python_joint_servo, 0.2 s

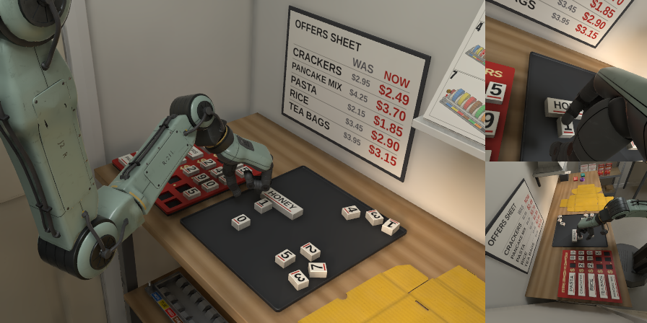R joints -40 0 110 -25 -82 48, 497 258 56, 3 8 -100, 99 -16 2, 17, tips 20 31 148, 20 80 150, 8 52 88, -13 48 79. Torso joints 738. Camera 100 -685 775, 32 78 -53, 93 -36 2
arm.servo_j([-0.699, 0.006, 1.927, -0.443, -1.424, 0.842])
arm.gripper.move(0.017)
arm.move_thumb(0.020, 0.031, 0.148)
arm.move_index(0.020, 0.080, 0.150)
arm.move_middle(0.008, 0.052, 0.088)
arm.move_ring(-0.013, 0.048, 0.079)
torso.move(0.738)

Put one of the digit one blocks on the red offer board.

arm.servo_j([-0.748, 0.048, 1.871, -0.566, -1.530, 1.156])
arm.gripper.move(0.018)
arm.move_index(0.020, 0.082, 0.150)
arm.move_middle(0.008, 0.052, 0.089)
arm.move_ring(-0.014, 0.048, 0.080)
